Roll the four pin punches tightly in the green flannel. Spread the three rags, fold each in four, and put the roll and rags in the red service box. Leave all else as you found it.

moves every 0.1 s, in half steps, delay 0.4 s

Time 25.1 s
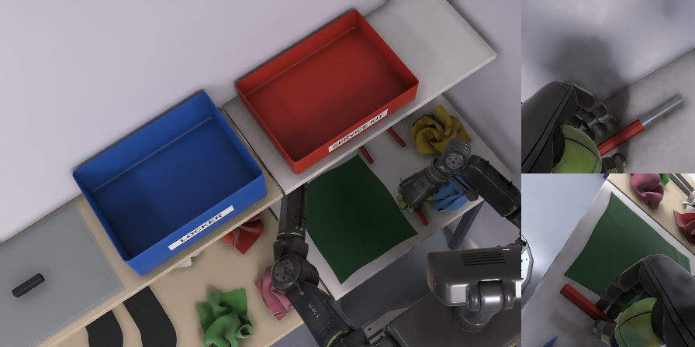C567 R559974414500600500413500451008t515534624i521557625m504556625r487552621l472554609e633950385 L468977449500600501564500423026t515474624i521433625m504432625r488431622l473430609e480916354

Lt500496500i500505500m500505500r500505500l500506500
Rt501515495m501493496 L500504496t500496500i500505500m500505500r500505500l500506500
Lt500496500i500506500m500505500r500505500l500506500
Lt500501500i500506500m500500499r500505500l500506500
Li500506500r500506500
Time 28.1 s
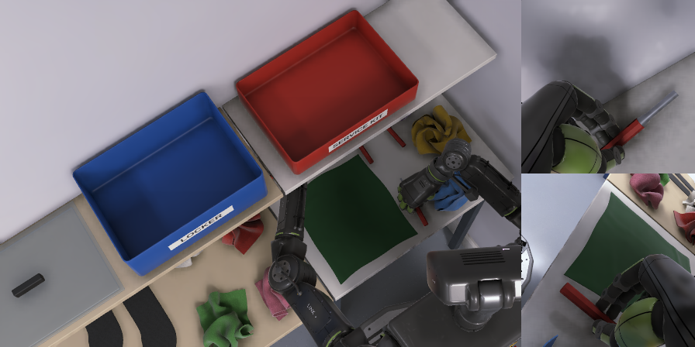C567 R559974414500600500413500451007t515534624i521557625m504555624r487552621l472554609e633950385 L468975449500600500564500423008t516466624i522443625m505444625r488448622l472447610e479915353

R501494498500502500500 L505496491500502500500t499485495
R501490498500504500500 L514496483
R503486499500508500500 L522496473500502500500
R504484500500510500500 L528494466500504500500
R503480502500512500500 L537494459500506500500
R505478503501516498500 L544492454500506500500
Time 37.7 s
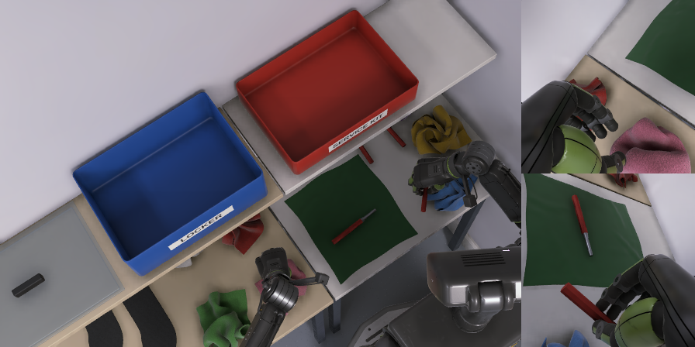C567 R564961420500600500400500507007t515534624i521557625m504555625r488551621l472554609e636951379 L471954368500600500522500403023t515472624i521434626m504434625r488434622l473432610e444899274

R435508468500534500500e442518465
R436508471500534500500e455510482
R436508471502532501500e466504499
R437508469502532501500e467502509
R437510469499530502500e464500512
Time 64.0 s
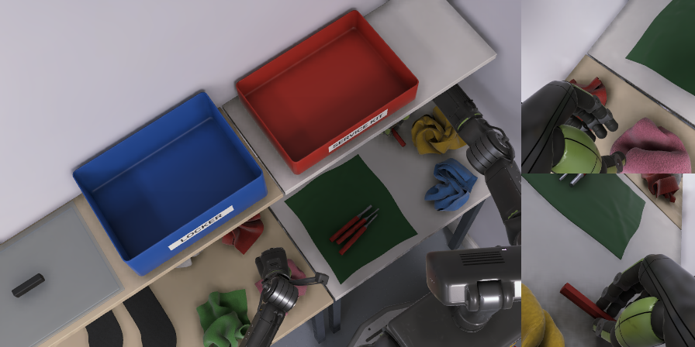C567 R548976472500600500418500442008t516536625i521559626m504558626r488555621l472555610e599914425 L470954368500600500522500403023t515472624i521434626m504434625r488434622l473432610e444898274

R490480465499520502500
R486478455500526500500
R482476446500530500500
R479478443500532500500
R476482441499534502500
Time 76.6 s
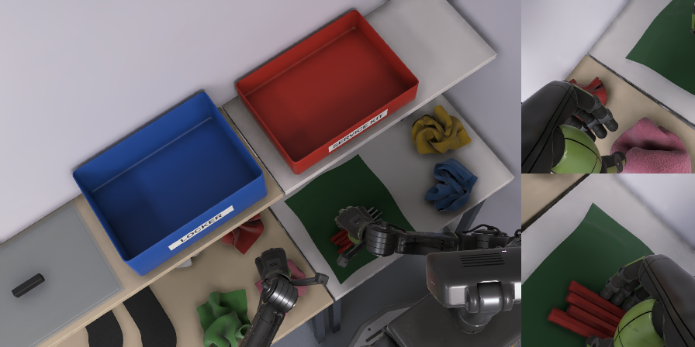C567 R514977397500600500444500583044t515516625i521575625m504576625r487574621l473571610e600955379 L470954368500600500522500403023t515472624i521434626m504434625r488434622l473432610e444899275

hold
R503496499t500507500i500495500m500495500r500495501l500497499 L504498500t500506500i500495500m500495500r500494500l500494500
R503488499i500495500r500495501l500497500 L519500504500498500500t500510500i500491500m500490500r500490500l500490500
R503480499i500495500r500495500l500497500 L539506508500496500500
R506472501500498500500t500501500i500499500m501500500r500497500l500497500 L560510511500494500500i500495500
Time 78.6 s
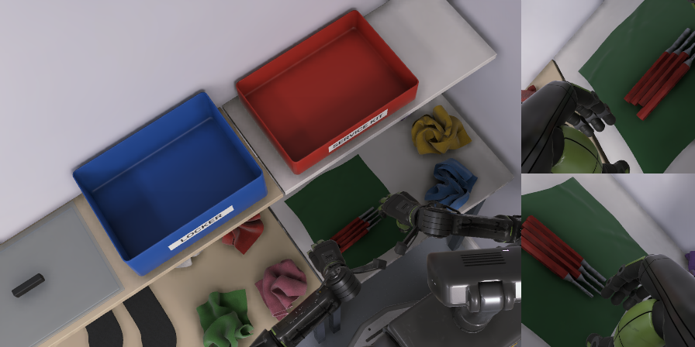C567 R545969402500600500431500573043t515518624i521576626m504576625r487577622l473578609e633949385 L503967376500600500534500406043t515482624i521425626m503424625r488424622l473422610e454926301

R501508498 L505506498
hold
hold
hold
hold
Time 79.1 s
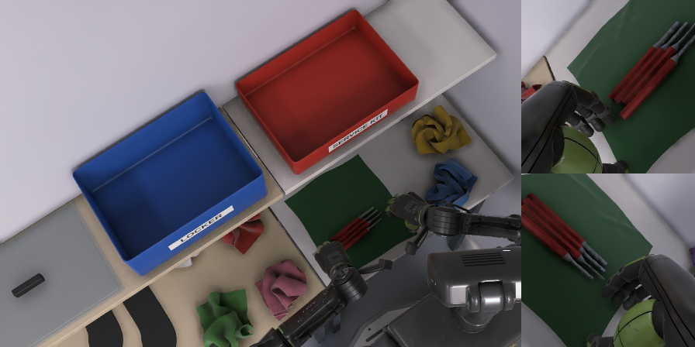C567 R549974403500600500429500571043t515518624i521576625m504576625r487577622l473578609e640947384 L506973377500600500535500406043t515482624i521425626m503424625r488424622l473422610e457929303

hold
R498498499 L500498500
hold
hold
L500498500
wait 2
R503498502 L504498500 B500502500
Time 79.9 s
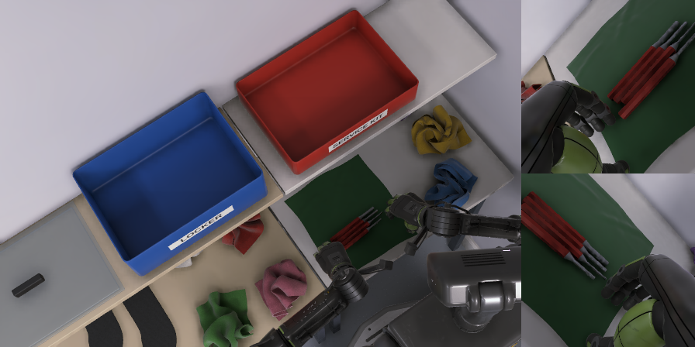C567 R549975403500600500429500571043t515518624i521576626m504576625r487577622l473578609e640947384 L507974377500600500536500407043t515482624i521425626m503424625r488424622l473422610e457929303

R509498505 L510498503 B500505500
R512498507 L512500507 B500508500
R517498507 L516500509 B500510500
R519498511 L519498511 B500512500
R523496513 L523498513 B500513500
R523498513 L523498513 B500514500
R523498513 L523498513 B500513500
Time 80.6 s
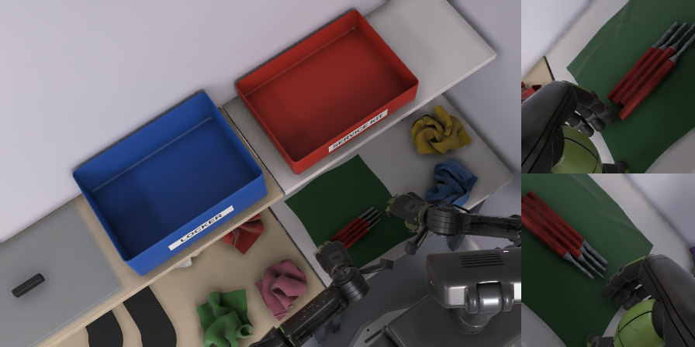C567 R549975403500600500429500571043t515518624i521576626m504576625r487577622l473578609e640946384 L507974377500600500536500407043t515482624i521425626m503424625r488424622l473422610e456930304

R519498511e524478511 L521498512 B500512500
R516498509e519482511 L517498510 B500510500
R512498507e514488503 L512498507 B500508500
R509498505 L507498504 B500504500
hold
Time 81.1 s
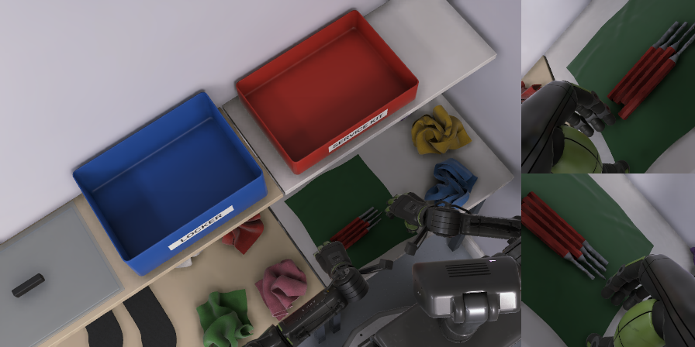C567 R549975403500600500429500571043t515518624i521576626m504576625r487577622l473578609e641942381 L507974377500600500536500407043t515482624i521425626m503424625r488424622l473422610e455934306

hold
hold
hold
hold
hold
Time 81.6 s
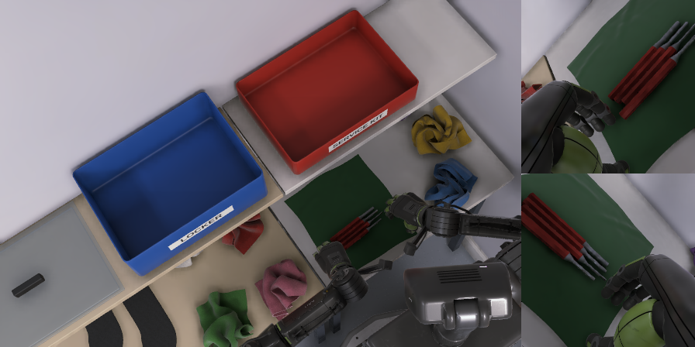C567 R549974403500600500429500571043t515518624i521576625m504576625r487577622l473578609e642939380 L506974377500600500536500407043t515482624i521425626m503424625r488424622l473422610e454935307

Re495514481
Re488530456
Re480540441
Re474542435
Re468540434
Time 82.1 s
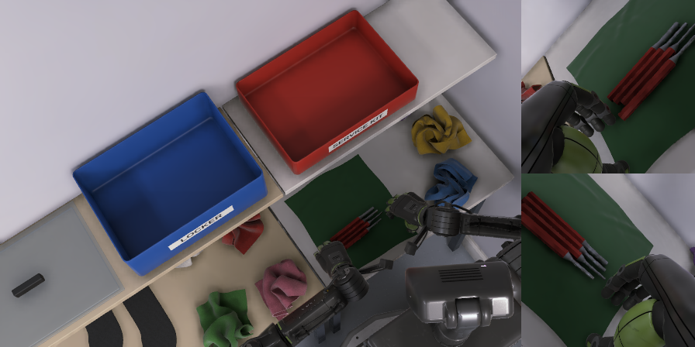C567 R549975403500600500429500571043t515518624i521576626m504576625r487577622l473578609e642939380 L507974377500600500536500407043t515482624i521425626m503424625r488424622l473422610e454935307

Re464536434
Re457532433
R501500498e467522449
Re485510478
hold
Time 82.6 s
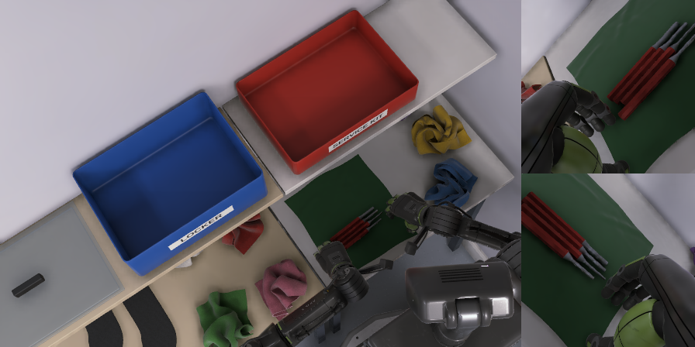C567 R549974403500600500429500571043t515518624i521576625m504576625r487577622l473578609e636948365 L507974377500600500536500407043t515482624i521425626m503424625r488424622l473422610e454935307

hold
hold
R499500497 L501502498
R499504497 L501506498
R499508497 L499508497
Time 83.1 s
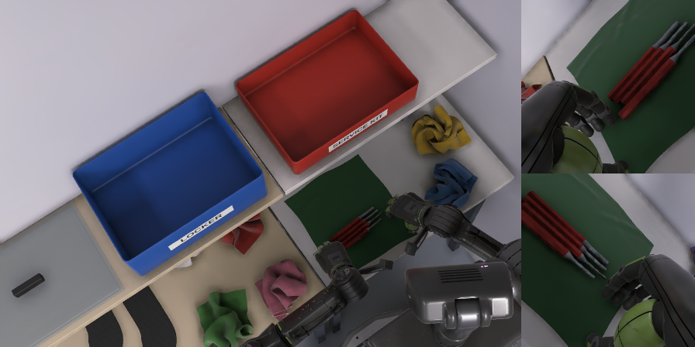C567 R549975403500600500430500571043t515518624i521576626m504576625r487577622l473578609e630953355 L507974377500600500536500407043t515482624i521425626m503424625r488424622l473422610e454935307

R499508497 L499508497
R499508497 L501508498
R499508497 L501508498
R501506498
L498502499
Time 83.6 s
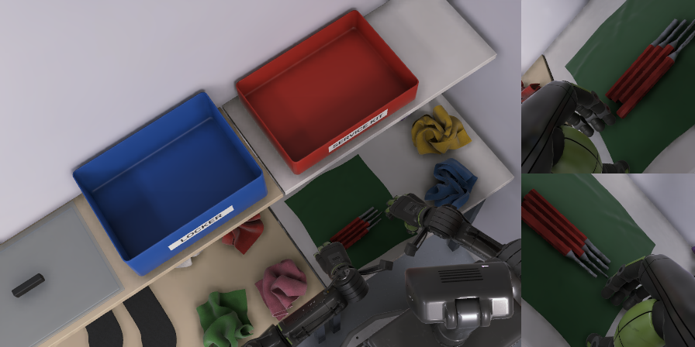C567 R549976403500600500429500571043t515518624i521576626m504576625r487577622l473578609e630953354 L507975377500600500536500407043t515482624i521425626m503424625r488424622l473422610e454935307

hold
hold
hold
R500500500
R500502500 L501502498
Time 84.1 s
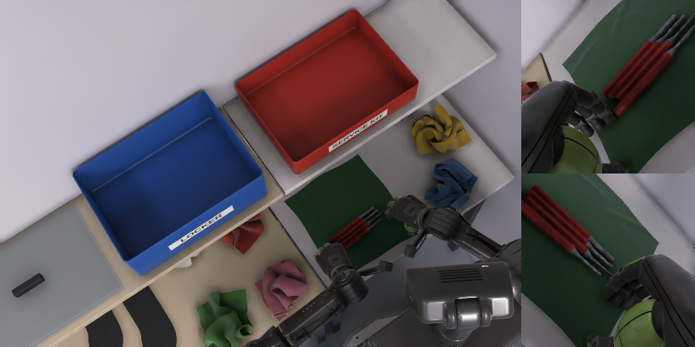C567 R549978403500600500430500571043t515518624i521576626m504576625r487577622l473578609e630953353 L507977376500600500536500407043t515482624i521425626m503424625r488424622l473422610e455936306

R501504498 L501504498
R499504497 L501504498
R501506498 L500504500
R500506500498500499500 L500506500
R500504500 Lt501500500
L500504500
Rt500499500 Lm501500500
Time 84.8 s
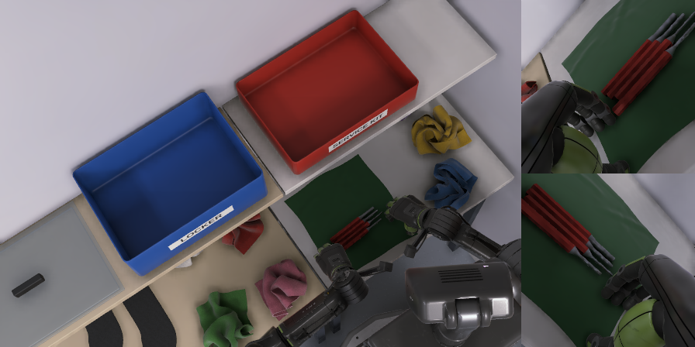C567 R549978403500600500430499571042t515518624i521576626m504576625r487577622l473578609e631953353 L507978376500600501536501407043t515482624i521425626m503424625r488424622l473422610e455936306

Li500499500
R501504498
hold
Rt501502500i500497500m500498500r500497500l500499500 Lt501498500i500502500m500502500r500502500
R500504500t500504500i500495500m500495500r500495500l500496500 Lt501495500i500505500m500505500r500505500l500503500
R499504502i500495500r500495500 L499504502
R496504503t500504500i500495500m500495500r500495500l500496500 L498504503i500505500m500505500r500505500
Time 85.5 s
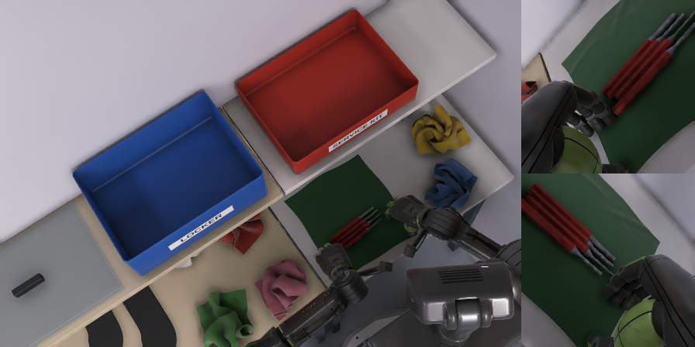C567 R549978403500600500429500571042t515518624i521576625m504576625r487577622l473578609e630953353 L507978377500600501536501407043t514482624i521425625m504424625r488424622l473422610e455936306

R496504503t500504500i500495500m500495500r500495500l500496500 L498504503t500496500i500505500m500505500r500505500l500503500
R496506503t500504500i500495500m500495500r500495500l500495500 L498504503t500496500i500505500r500505500l500503500
R498506503t500499500i500494500m500495500r500494500l500495500 L498504503t500496500i500506500m500505500r500505500l500503500
R498506503i500494500m500495500r500494500l500495500 L498504503t500496500i500506500m500505500r500505500l500504500
R498504503i500494500m500495500r500494500l500495500 L497504505t500495500i500506500r500505500l500504500
R497504501i500494500m500495500r500494500l500495500 Lt500495500i500507500m500505500r500505500l500505500
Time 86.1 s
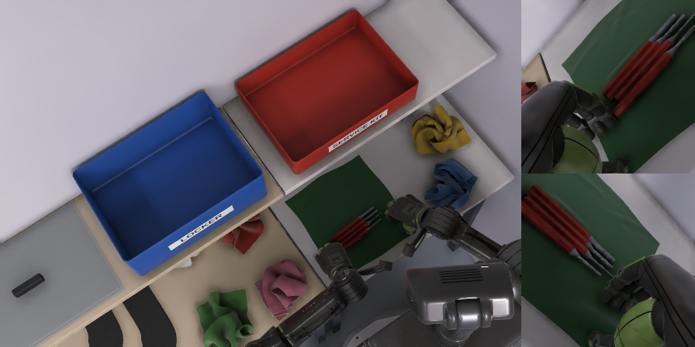C567 R548978403500600500429500571033t515521624i521570626m504569625r487569622l472573609e630953354 L507978377500600501536501407034t515479624i521430626m504430625r488431622l473426610e455936306

R497506501i500494500m500495500r500494500l500494500 L496506503t500495500i500507499m500505500r500505500l500505500
R499506502i500493500m500495500r500494500l500494500 L496506503t500495500i500507499r500505500l500506500
R499504502i500493499m500495500r500494500l500494500 L497504501t500495500i500507499m500505500r500505500l500506500
R499506502i500493499m500495500r500494500l500494500 L498504503t500495500m500505500r500505500l500506500
R496506503i500493499m500495500r500494500l500494500 Lt500495500i500504500m500505500r500505500l500506500
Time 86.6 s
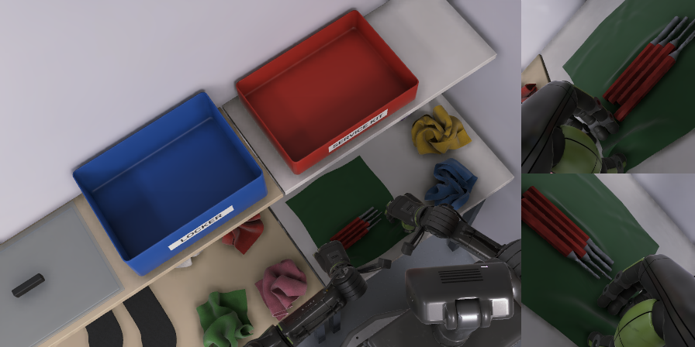C567 R547978404500600500429500571027t514520624i521562626m504561625r487560622l472565609e629954355 L506978379500600501536501407021t515473624i521438626m504437625r488438622l473432610e455936307

Rm500495500r500494500l500494500 L498504503t501495500i500504500m499505500r500505500l500506499
Ri500495499m500495500l501494500 L497504501t501494500i500504500m499505500r500505500l500506499
Ri500495499m500495500l501495500 Lt501494500i500505500m500505500r500505500l500506500
Rt501512499m500499499 Lt500494500i500505499m500506500r500504500
Rt502524495i499492496m500496497 Lt500493500l500505500
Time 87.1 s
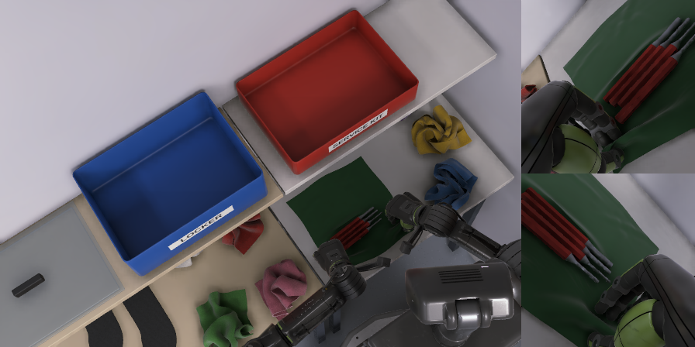C567 R546978405500600500429500571019t514520624i521553626m504554625r487551622l472556610e628954356 L506978379500600501536501407007t514467624i521446625m505445625r488446622l472441610e455936307

Rt503533490i498487494m501494496 L498506499t501489497i499506498m500504498
Rt503527490i498487494m501492497 Lt502477491i498512495m501507496
Rt503523492 Lt504467485i497517492m502510494
Lt504467485i497518492
Rt504524491i497486493m499493497 Lm501511495
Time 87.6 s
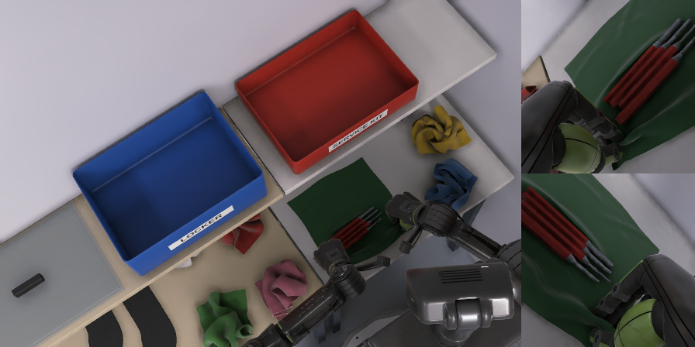C567 R546979405500600500429500571003t515529623i521546624m504548624r487547622l473549610e627954356 L506977380500600501536501407000t515464626i522450626m503450627r488453622l472449609e455936307

hold
Rt504524491
Rt503524490
hold
R500500500t503524490 L499504497
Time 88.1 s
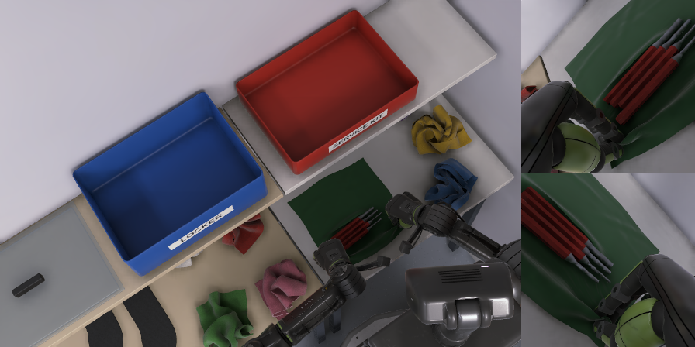C567 R546979405500600500429500571000t514535623i522546624m505546624r487547622l473549610e628954356 L506977380500600501536501407000t515462625i522451625m507450626r488453622l472451609e455936307

R500496500 L498500499
R500490500 L497494498498500499500
R499484502 L497488498
R499482502 L497484501
R499482502 L496484503
R500484504 L496484503
R499486506 L495486504
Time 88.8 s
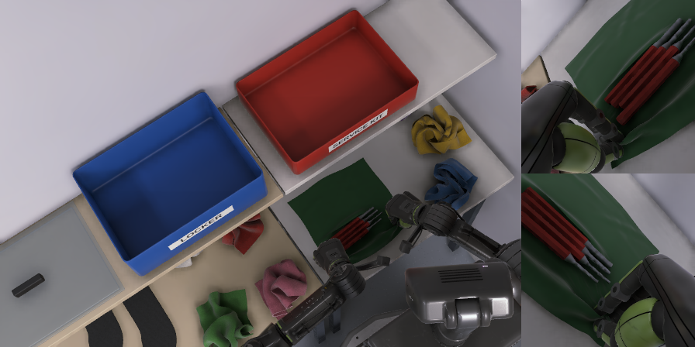C567 R546978405500600500429500571000t515536623i522547625m503545624r487547622l473549610e627954356 L505977380500600500536500407000t515462625i522451625m508450627r488453622l472451609e455935307

R495486509 L494488506
R495488509 L493488508
R495488509 L492488507
R494488510 L492488507
R494488510 L492488507
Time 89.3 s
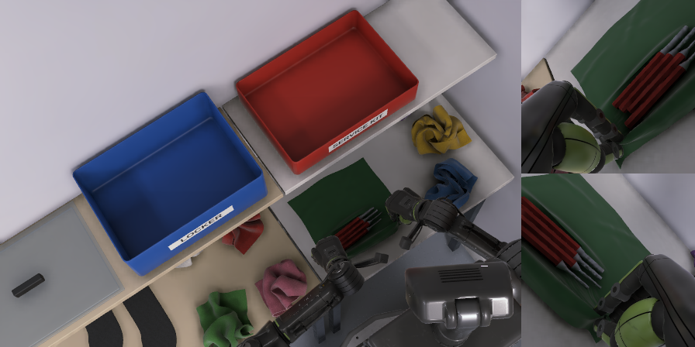C567 R546974407500600500429500571000t515536623i523547625m503545624r487547622l473549610e626954359 L504973381500600500535500407000t515462625i522451625m508450627r488453622l472451609e454934308

R495488509 L493488508
R496490507 L493490508
R497492505 L495492504
L497494501
hold
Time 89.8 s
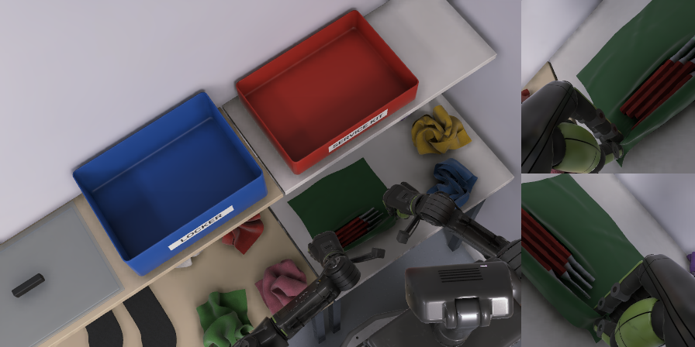C567 R545971409500600499429500571000t515536623i523547625m503545624r487547622l473549610e623955363 L502971383500600500536500407000t515462625i522451625m508450627r488453622l472451609e453933310

hold
hold
R499496502 L497498501497500501500
R497496505498498499500 L495498504496500500500
R494496510497498496500 L492496509497500498500
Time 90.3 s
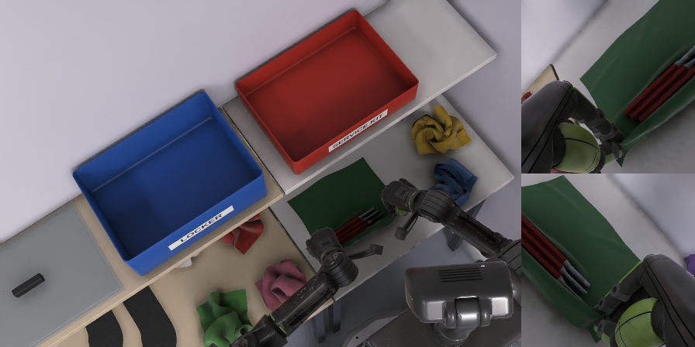C567 R543970411500600500430500571000t515536623i523547625m503545624r487547622l473549610e621955364 L501969385500600500536500407000t515462625i522451625m508450627r488453622l472451609e453932311

R492496514497500496500 L491496511497500498500
R490496513497500496500 L490494513496500500500
R492496514497500496500 L490494513494500499500
R492496514496500495500 L490494513495500497500
R492494514 L490496513495500497500
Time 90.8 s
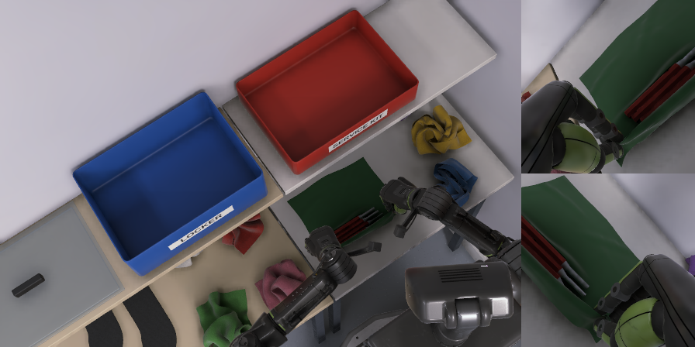C567 R543969412501600499429502570000t515536623i523547625m503545624r487547622l473549610e620955366 L501969386500600498536498407000t515462625i522451625m508450627r488453622l472451609e453931312

R492496514497500496500 L490496513494500499500e497488514
R492498514496500495500 L490498513494500499500e497488514
R490500513494500494500 L490500513495500497500
R491502511494500494500 L490502513495498497500
R490502513496500495500t503524490 L490502513492500498500
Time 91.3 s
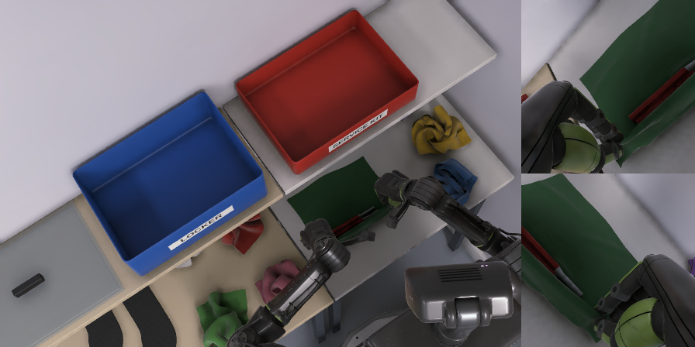C567 R540969417505600495429507570000t515536623i523547625m503545624r487547622l473549610e615954372 L498968390503600492535492407000t515462625i522451625m508450627r488453622l472451609e452930315

R492502514496500495500 L491502511492500498500
R492504514494500494500 L490504513493500496500
R491502511494500494500 L490504513493500496500
R492502509496500495500 L492502509494500499500
R496502507497500496500 L494502506
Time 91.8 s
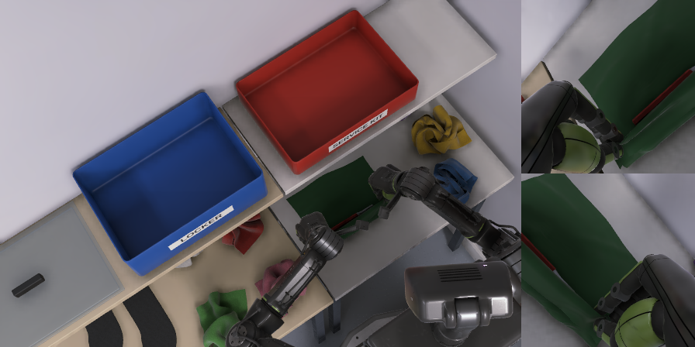C567 R538970420509599491430513570000t515536623i523547625m503545624r487547622l473549610e609953377 L496969393505599487536486408000t515462625i522451625m508450627r488453622l472451609e453927319

L497500501498500499500
hold
hold
hold
R500498500
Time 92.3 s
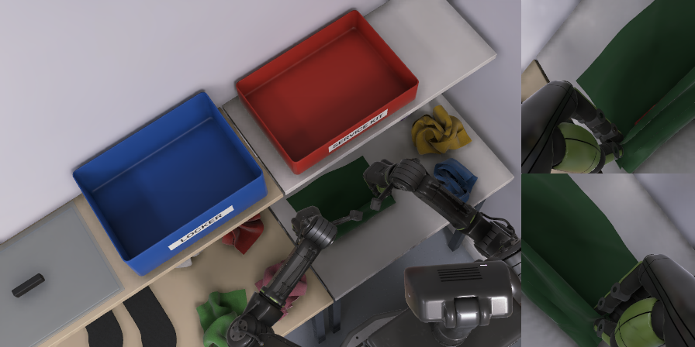C567 R536971424515598486431520569000t515536623i523547625m503545624r487547622l473549610e604952381 L493970397507598480535479409000t515462625i522451625m508450627r488453622l472451609e453926322

R499498502 L497500501
R498500503 L496502503502500501500
R497502505 L495502504
R496502507 L494502506502500501500
R495500509502500501500 L493500508
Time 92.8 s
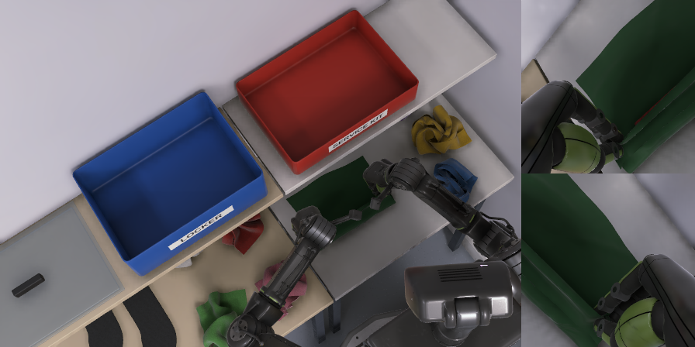C567 R536971424515598486431520569000t515536623i523547625m503545624r487547622l473549610e604952381 L493970397508598480535478409000t515462625i522451625m508450627r488453622l472451609e453926322

R495500509 L493500508503500502500
R496502507502500501500 L493502508
R496502507 L494502506502500501500
R495502509501500503500 L494502506502500501500
R495502509 L493502508503500502500
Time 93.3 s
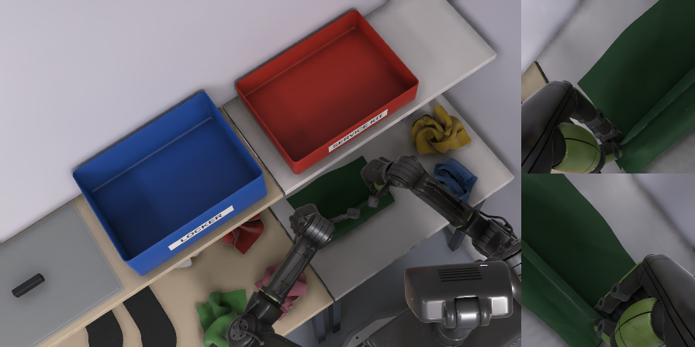C567 R534972426514598486431520569000t515536623i523547625m503545624r487547622l473549610e603951382 L492971399507598481535480409000t515462625i522451625m508450627r488453622l472451609e454926322

R498502508502500501500 L493504508
R498502508 L494504506502500501500
R497504505503500502500 L495504504
R497506505 L495506504503500502500
R498508503 L495508504
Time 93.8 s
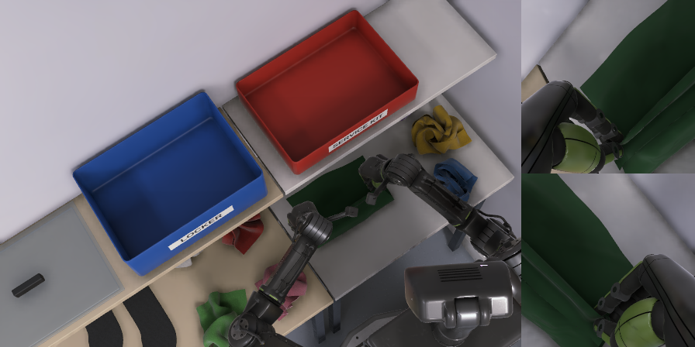C567 R533973428513598487430519569000t515536623i523547625m503545624r487547622l473549610e602951383 L490972401506598483535482408000t515462625i522451625m508450627r488453622l472451609e454927322

R498508503502500501500 L495508502503500502500
R498508503503500502500 L496508503
R501508503 L497508501
R501506503501500503500 L497508501502500501500
R501504503 L497506501503500502500
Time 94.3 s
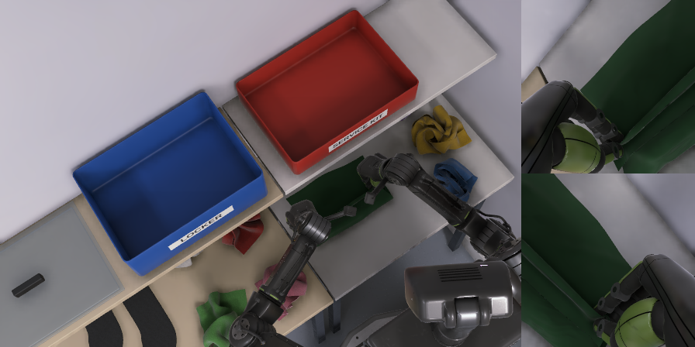C567 R531975430512599488430517570000t515536623i523547625m503545624r487547622l473549610e602951382 L489974403505599485536484408000t515462625i522451625m508450627r488453622l472451609e454927322

R502502501502500501500 Lm497511494
hold
hold
hold
R503498499 Lt504467485
